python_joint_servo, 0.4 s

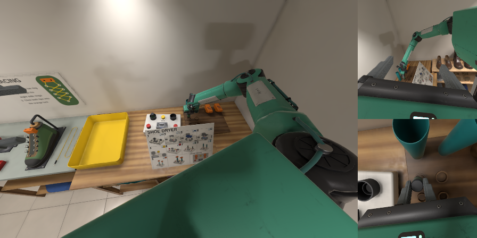R joints 76 43 -122 72 -109 37 63, 665 -410 94, 28 -8 -96, -27 -96 0, 26. L joints 32 43 2 122 130 -78 125, 430 203 662, -10 -99 -11, -92 13 -37, 110. Torso joints 855. Base. Head -27 52. Camera 123 -35 858, 55 -28 -79, -46 -89 0
right.servo_j([1.320, 0.755, -2.138, 1.253, -1.894, 0.638, 1.092])
right.gripper.move(0.026)
left.servo_j([0.561, 0.750, 0.029, 2.123, 2.278, -1.368, 2.176])
left.gripper.move(0.110)
torso.move(0.855)
base.move(0.000, 0.000, 0.000)
head.move(-0.473, 0.908)

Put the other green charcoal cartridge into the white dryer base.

right.servo_j([1.396, 0.696, -2.100, 1.327, -1.901, 0.763, 1.149])
right.gripper.move(0.023)
